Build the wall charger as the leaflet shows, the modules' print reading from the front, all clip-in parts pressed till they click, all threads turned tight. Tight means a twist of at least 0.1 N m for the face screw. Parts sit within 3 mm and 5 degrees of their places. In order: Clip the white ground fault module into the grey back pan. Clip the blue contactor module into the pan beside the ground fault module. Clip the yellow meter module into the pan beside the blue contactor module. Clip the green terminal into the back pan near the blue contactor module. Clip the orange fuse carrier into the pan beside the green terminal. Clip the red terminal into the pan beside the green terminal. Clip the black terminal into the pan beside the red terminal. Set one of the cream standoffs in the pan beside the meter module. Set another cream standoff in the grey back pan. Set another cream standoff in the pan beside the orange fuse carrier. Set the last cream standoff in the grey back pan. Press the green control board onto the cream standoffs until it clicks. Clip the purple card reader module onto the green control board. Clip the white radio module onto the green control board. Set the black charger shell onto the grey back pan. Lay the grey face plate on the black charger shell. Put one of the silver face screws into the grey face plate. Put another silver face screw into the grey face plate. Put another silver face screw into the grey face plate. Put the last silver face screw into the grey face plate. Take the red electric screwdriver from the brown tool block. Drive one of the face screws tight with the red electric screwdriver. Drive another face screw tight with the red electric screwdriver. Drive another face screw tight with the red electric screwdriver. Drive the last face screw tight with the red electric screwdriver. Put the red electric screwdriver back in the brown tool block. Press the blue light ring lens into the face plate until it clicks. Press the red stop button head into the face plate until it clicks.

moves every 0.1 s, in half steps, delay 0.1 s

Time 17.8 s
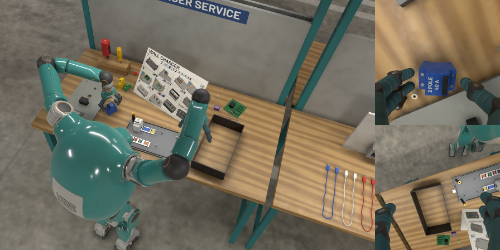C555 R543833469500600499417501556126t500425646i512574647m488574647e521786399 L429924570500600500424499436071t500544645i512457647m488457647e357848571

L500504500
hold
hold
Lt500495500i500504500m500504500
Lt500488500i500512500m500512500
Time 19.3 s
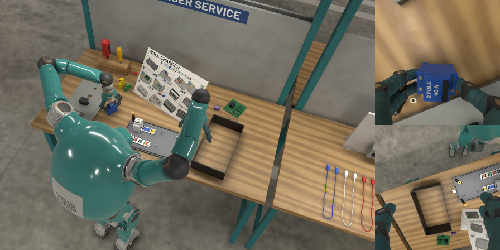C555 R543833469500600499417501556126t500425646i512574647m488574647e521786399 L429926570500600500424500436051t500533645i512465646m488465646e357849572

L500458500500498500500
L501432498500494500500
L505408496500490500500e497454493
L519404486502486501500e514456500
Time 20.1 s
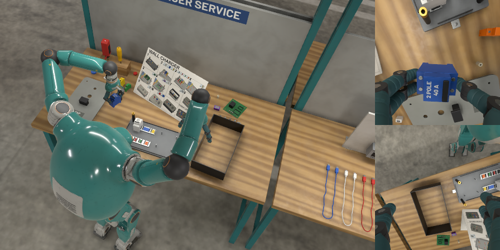C555 R542833469500600499417501556126t500425646i512574647m488574647e521786399 L440898564500600500435500424051t500533645i512465646m488465646e364837573

L589494445500478500500
L590500443500478500500
L592500444500478500500e609500500
L591504446500478500500e608500492
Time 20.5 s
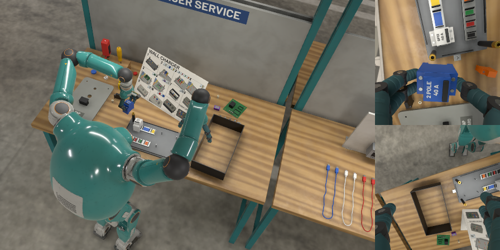C555 R542833469500600499417501556126t500425646i512574647m488574647e520786399 L460897552499600500449500414051t500533645i512465646m488465646e387839577

L587512448499478497500e600506486
L577538451499480497500
L564560459500484500500
L541572475500488500500
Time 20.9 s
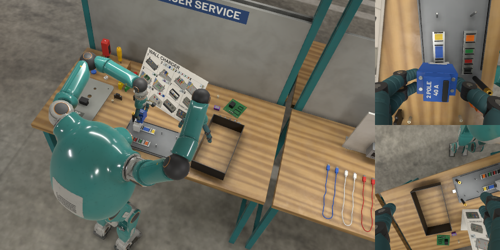C555 R543833469500600499417501556126t500425646i512574647m488574647e521786399 L478903541499600501463500407051t500533645i512465646m488465646e410841574

L520570489499490497500
L504556498499494497500
L500534500
L498516499
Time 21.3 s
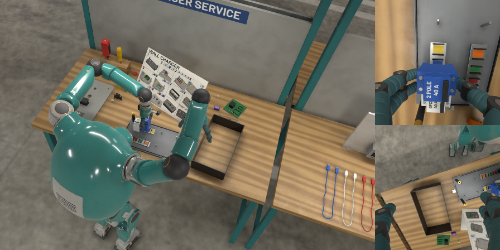C555 R542833469500600499417501556126t500425646i512574647m488574647e521786399 L482917539500600501469500405051t500533645i512465646m488465646e417849573

hold
hold
hold
hold
L502502501
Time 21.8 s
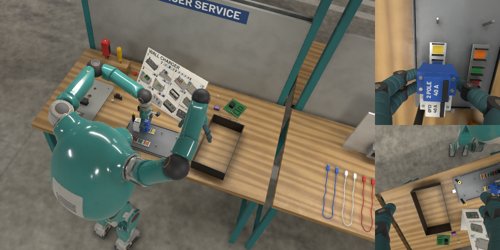C555 R543833469500600499417501556126t500425646i512574647m488574647e521786399 L482918539500600500469500405051t500533645i512465646m488465646e417851573

L503506499500498500500
L501508498
L500508500501500498500
L500508500
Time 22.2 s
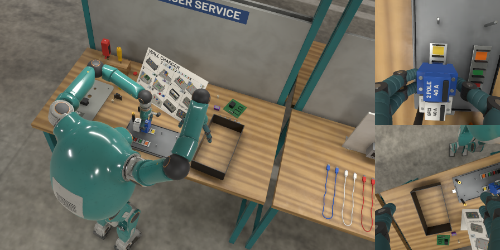C555 R543833469500600499417501556126t500425646i512574647m488574647e521786399 L483919539500600501469501405051t500533645i512465646m488465646e417851573

L500510500
L500510500
L500510500
L500510500
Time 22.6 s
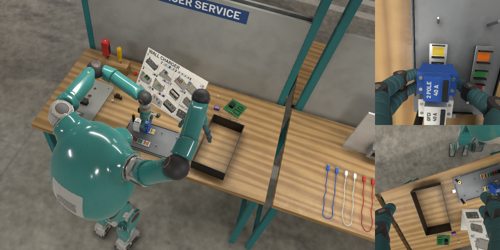C555 R542833469500600499417501556126t500425646i512574647m488574647e521786399 L483921538501600501469501405051t500533645i512465646m488465646e417853573

L499514502
L499516502
L500518500
L500522500
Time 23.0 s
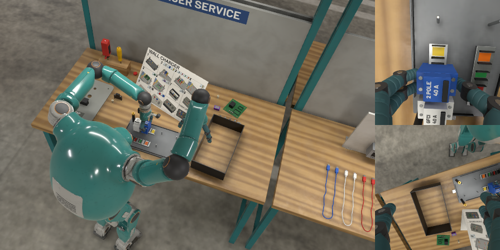C555 R542833468500600499417501556126t500425646i512574647m488574647e521786399 L483922538501600501469501405051t500533644i512465646m488465646e417853572

L499524502
L500524500
L500528500
L502500501
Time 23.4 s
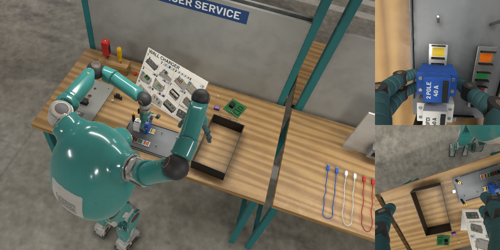C555 R542833468500600499417501556126t500425646i512574647m488574647e521786399 L483923538501600501469502405051t500533644i512465646m488465646e417854572

hold
R502498501
hold
hold
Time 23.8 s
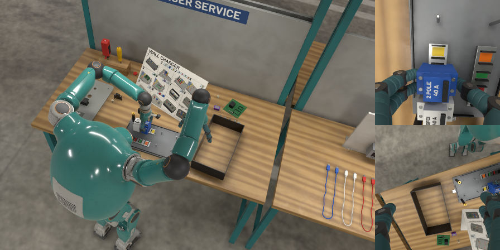C555 R543833469500600499417501556126t500425646i512574647m488574647e521786399 L483923538501600501469501405051t500533644i512465646m488465646e417854573

hold
L502500501
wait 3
Lt500461483i500533490m500533490
Lt500482496i500514498m500514498
Lt500501500i500499500m500499500
Lt500502500i500498500m500498500
Lt500502500i500497500m500497500
Lt500503500i500496500m500496500
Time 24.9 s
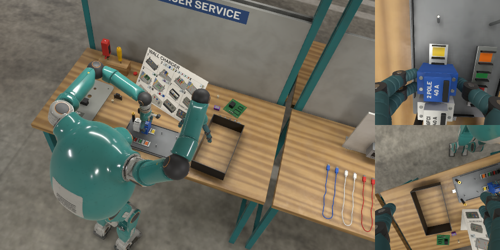C555 R542833469500600499417501556126t500425646i512574647m488574647e521786399 L483923539501600501469501405056t500536644i512464646m488464646e417854572

Lt500508500i500493500m500493500
Lt500509501m500495500
Lt500506501i500496500m500496500
hold
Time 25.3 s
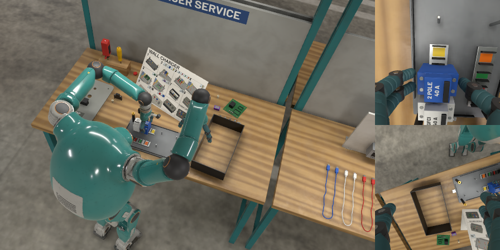C555 R543833469500600499417501556126t500425646i512574647m488574647e521786399 L483923539501600501469501405068t500543645i512458647m488458646e417854572

hold
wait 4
L498486499
L497468501
L495444511
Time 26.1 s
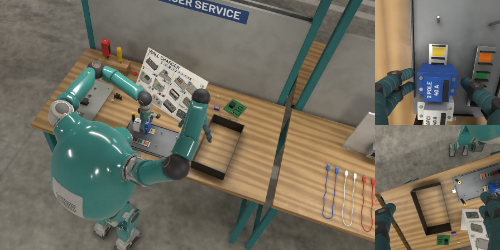C555 R543833469500600499417501556126t500425646i512574647m488574647e521786399 L483922538501600501469501405072t500545645i512457646m488457646e417853573

L488426524
L476438549
L460466575
L452486591
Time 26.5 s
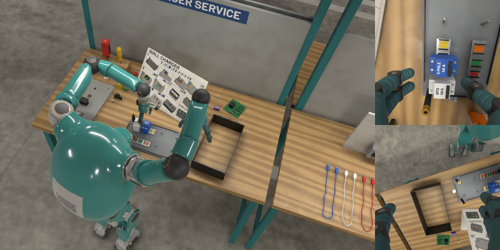C555 R543833469500600499417501556126t500425646i512574647m488574647e521786399 L480908544501600501469501405072t500545645i512457646m488457646e412845574

L451496595
L452500593
L452500593
L451500595
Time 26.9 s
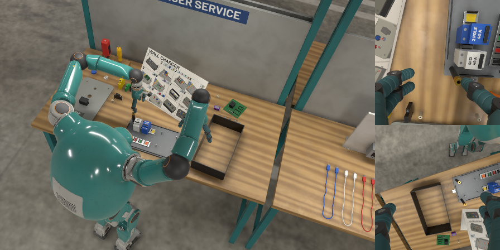C555 R543833469500600499417501556126t500425646i512574647m488574647e521786399 L469906564501600500469501405072t500545645i512457646m488457646e395844577

L451500595
L452502593501500503500
L454500595
L454500595
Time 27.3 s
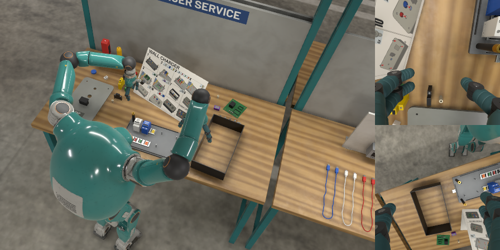C555 R542833469500600499417501556126t500425646i512574647m488574647e521786399 L458906585500600500469500405072t500545645i512457646m488457646e384844578

L452500593e475494497
L452500593
L452500593
L458510582
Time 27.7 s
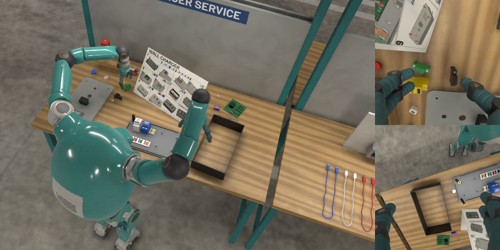C555 R543833469500600499417501556126t500425646i512574647m488574647e521786399 L447906606500600500469500405072t500545645i512457646m488457646e379844577

L464518570
L478526543
L491528516
L501518503
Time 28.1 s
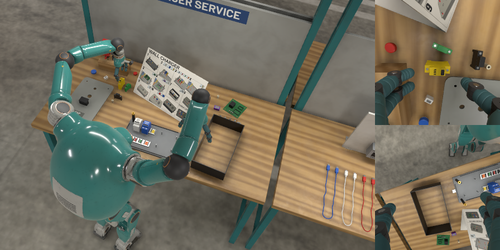C555 R543833469500600499417501556126t500425646i512574647m488574647e521786399 L439910620500600499469499405072t500545645i512457646m488457646e379846577

L500506500
hold
hold
L498518499
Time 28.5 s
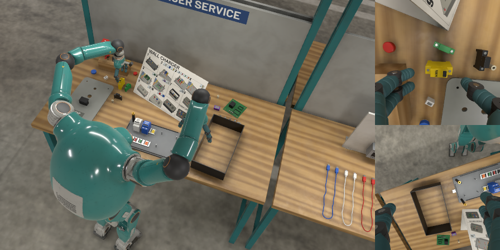C555 R543833469500600499417501556126t500425646i512574647m488574647e521786399 L439912621500600500469500405072t500545645i512457646m488457646e379847577

L498536496
L498550496
L499554497
L498546499
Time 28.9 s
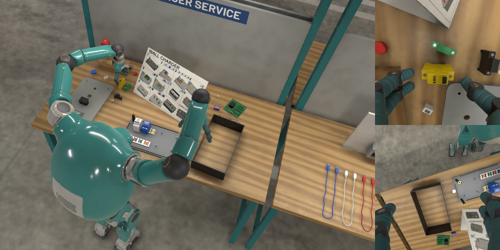C555 R543833469500600499417501556126t500425646i512574647m488574647e521786399 L438920620499600500469500405072t500545645i512457646m488457646e378850577

L500528500
L502514501
L501504498
hold
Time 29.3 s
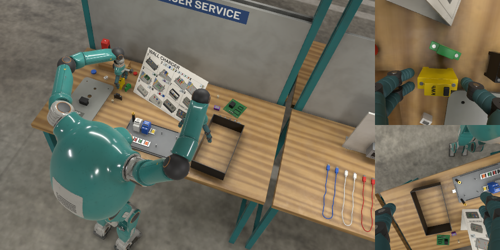C555 R543833469500600499417501556126t500425646i512574647m488574647e521786399 L438926620500600500469500405072t500545645i512457646m488457646e379854577

L500500500498500499500
hold
L500500500
Lt500496500i500504500m500504500
Lt500488500i500512500m500512500
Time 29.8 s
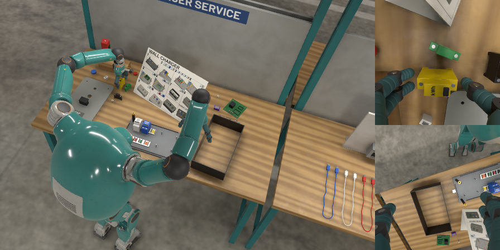C555 R543833469500600499417501556126t500425646i512574647m488574647e521786399 L438926620500600499469500405072t500545645i512457646m488457646e379854577

Lt500488500i500512500m500512500
Lt500489500i500511500m500511500
Lt500488498i500508499m500508499
Lt500470490i500521494m500521494
Lt500456479i500534488m500534488
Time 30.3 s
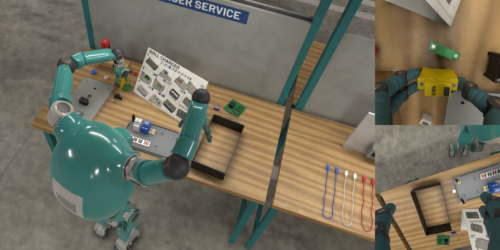C555 R543833469500600499417501556126t500425646i512574647m488574647e521786399 L438926620500600500469500405053t500536646i512466647m488466647e379854577

Lt500456478i500535487m500535487
Lt500454477i500538486m500538486
Lt500455478i500539486
L500496500
L500480500
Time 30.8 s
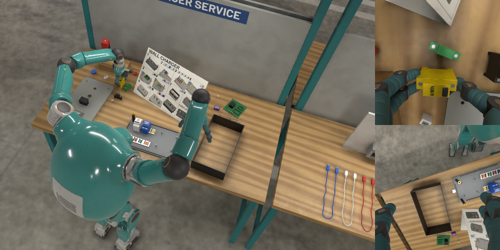C555 R543833469500600499417501556126t500425646i512574647m488574647e521786399 L438926620500600500469500405050t500533645i512466646m488466646e379854577

L500458500
L501428498
L505408493
L513404477
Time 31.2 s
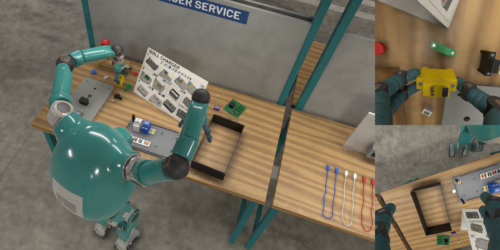C555 R543833469500600499417501556126t500425646i512574647m488574647e521786399 L438917620500600500469500405050t500533645i512466646m488466646e378850577

L525412457
L540438435e507464497
L551466419
L555486409
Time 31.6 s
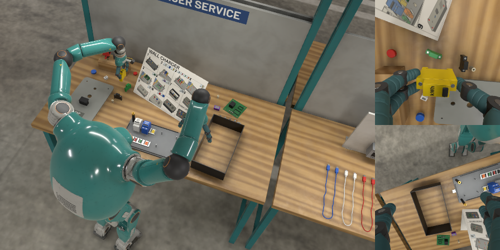C555 R543833469500600499417501556126t500425646i512574647m488574647e521786399 L444899611500600500469500405050t500533645i512466646m488466646e378841577

L557498408
L558500406500500500500
L558500406
L557500408
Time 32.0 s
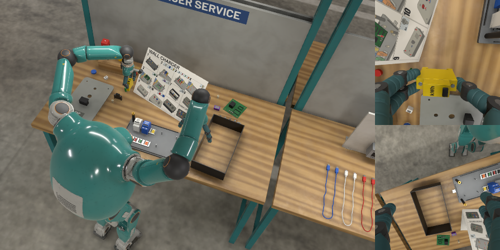C555 R543833469500600499417501556126t500425646i512574647m488574647e521786399 L457897591500600500469500405050t500533645i512466646m488466646e384840577

L558500409
L558500409e561494496
L557500408
L557500408
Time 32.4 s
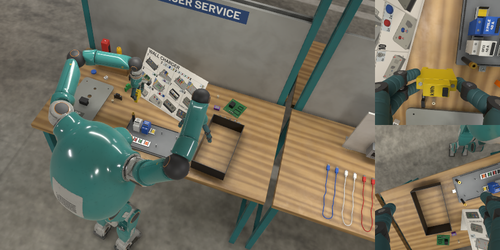C555 R543833469500600499417501556126t500425646i512574647m488574647e521786399 L470897571500600501469501405050t500533645i512466646m488466646e396839577

L557500408
L557504408
L555512409
L550534420
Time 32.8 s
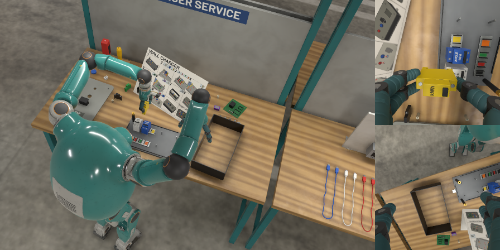C555 R543833469500600499417501556126t500425646i512574647m488574647e521786399 L482898551500600501469501405050t500533645i512466646m488466646e412839574

L541558434
L527574458
L514574480
L503558492
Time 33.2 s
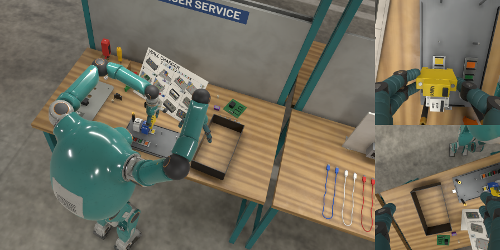C555 R543833469500600499417501556126t500425646i512574647m488574647e521786399 L492909536500600501469501405050t500533645i512466646m488466646e425846569

L499536497
L500516500
hold
hold
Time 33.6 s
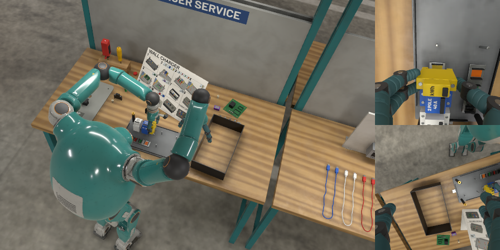C555 R543833469500600499417501556126t500425646i512574647m488574647e521786399 L492918535500600501469501405050t500533645i512466646m488466646e426851568

L500500500
L500504500
L501508498
L501508498
L501508498501500498500
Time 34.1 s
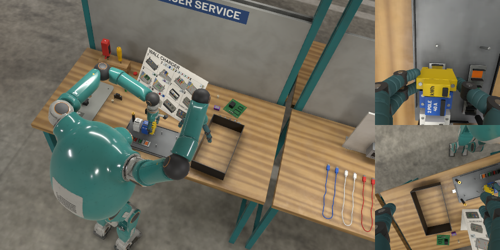C555 R543833469500600499417501556126t500425646i512574647m488574647e521786399 L492919535500600501469501405050t500533645i512466646m488466646e426852568

L500510500
L500510500
L500510500
L500510500
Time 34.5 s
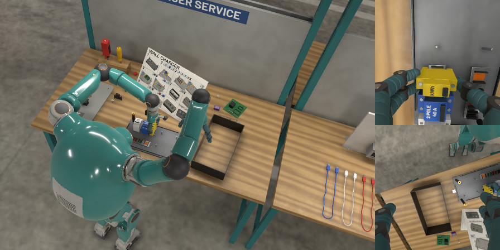C555 R543833469500600499417501556126t500425646i512574647m488574647e521786399 L493921535501600501469501405050t500533645i512466646m488466646e427853568

L500512500
L500516500
L500518500
L500522500
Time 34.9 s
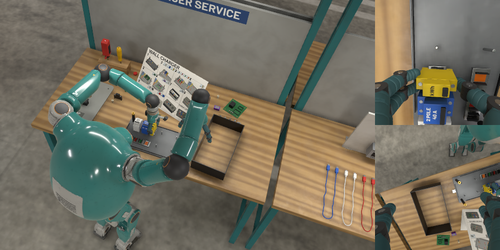C555 R542833469500600499417501556126t500425646i512574647m488574647e521786399 L493922535501600501469502405050t500533645i512466646m488466646e427853568

L500526500
L500526500
L500528500
R502500501 L502500501
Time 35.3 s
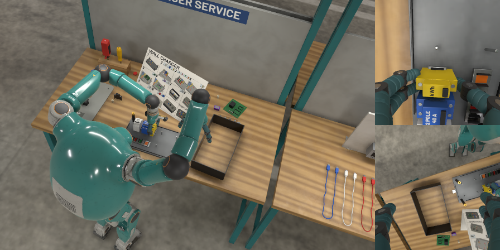C555 R542833469500600499417501556126t500425646i512574647m488574647e521786399 L493923535501600501469502405050t500533644i512466646m488466646e427854568

R503502502 L500500500
hold
hold
hold
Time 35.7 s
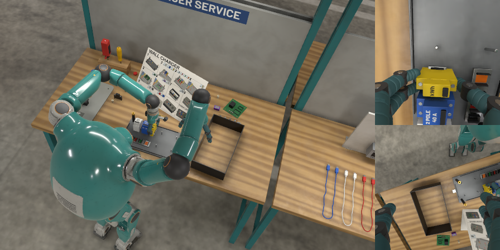C555 R543833469500600499417501556126t500425646i512574647m488574647e521786399 L493923535501600501469502405050t500533644i512466646m488466646e427854568

hold
Lt500471490i500524494m500524494
Lt500495499i500504500m500504500
Lt500501500i500499500m500499500
Lt500502500i500498500m500498500
Lt500503500i500497500m500497500
L500502500t500505500i500495500m500496500
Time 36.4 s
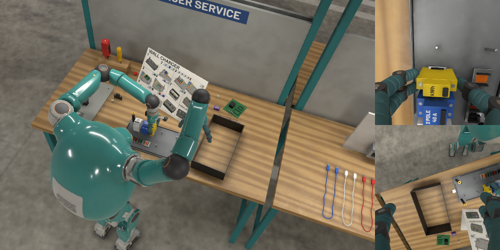C555 R543833469500600499417501556126t500425646i512574647m488574647e521786399 L493923535501600501469502405055t500536645i512463647m488464646e427854568

Lt500506501m500495500
Lt500504501i500498500m500497500
Lm500499500
hold
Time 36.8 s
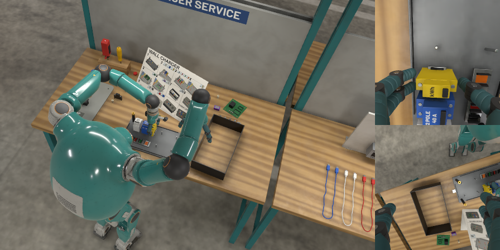C555 R543833469500600499417501556126t500425646i512574647m488574647e521786399 L493923535501600501469501405065t500542645i512459647m488459646e427854568

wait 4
L502494501
L502478501
L498456503500496500500
L489434509502488501500
L474430523501476503500
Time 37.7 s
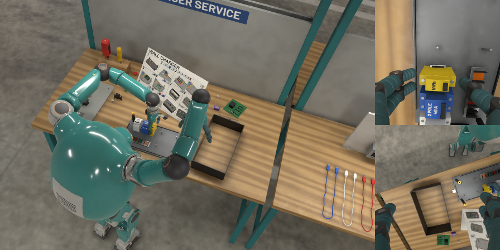C555 R543833469500600499417501556126t500425646i512574647m488574647e521786399 L493918536501600501470501405065t500542645i512459647m488459646e426851569

L451454546499458502500
L433482565498440499500
L424500574500428500500
L427506571499422502500
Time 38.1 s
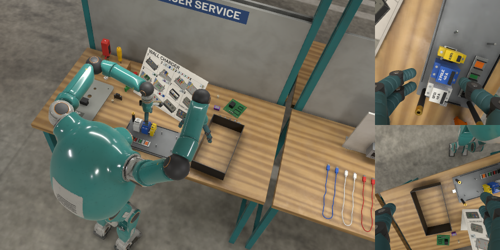C555 R543833469500600499417501556126t500425646i512574647m488574647e521786399 L483908545501600501501501400065t500542645i512459647m488459646e414845574

L432506567499420502500
L437506566499418502500
L442506569499416502500
L450506572499418502500e438492501
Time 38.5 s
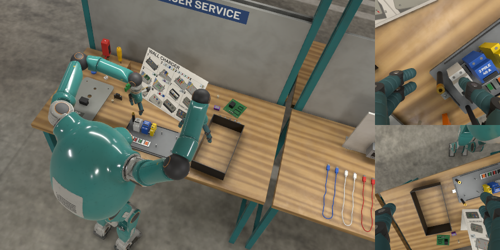C555 R543833469500600499417501556126t500425646i512574647m488574647e521786399 L467909560500600501558501419065t500542645i512459647m488459646e395845577

L457504577500418500500e447490500
L464506580500418500500
L470508582500418500500
L477504589500418500500
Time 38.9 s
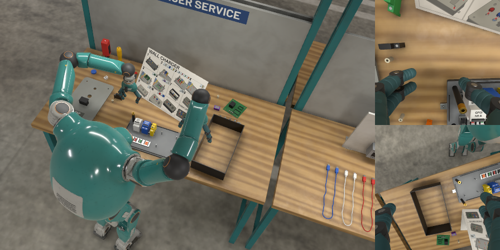C555 R543833469500600499417501556126t500425646i512574647m488574647e521786399 L457910577499600500595501469065t500542645i512459647m488459646e383844577

L481506594500418500500
L482508597500420500500
L482506600502426501500
L483508595502436501500
